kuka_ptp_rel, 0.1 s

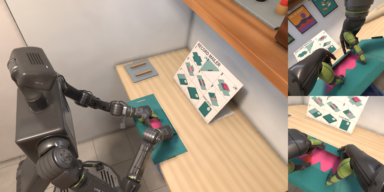R joints 34 25 -37 104 34 -72 45, 521 -62 28, -3 38 -93, 99 10 1, 74, tips 15 -13 123, 16 108 123, 6 43 74, -10 40 66, -22 39 60. L joints 21 19 -47 115 -13 -59 44, 503 13 41, 50 -16 -85, -82 23 -53, 41, tips 18 -10 123, 15 -86 126, 6 -44 74, -10 -40 66, -21 -39 60. Torso joints 423. Base. Camera 226 -638 1062, 22 63 -75, 94 -34 -1

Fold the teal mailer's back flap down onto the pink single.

R: GRIP(85.3)
R: SET_index({index_x 0.0, index_y 2.8, index_z -0.6})
L: GRIP(45.3)
L: SET_thumb({thumb_x -1.1, thumb_y 1.0, thumb_z 0.1})
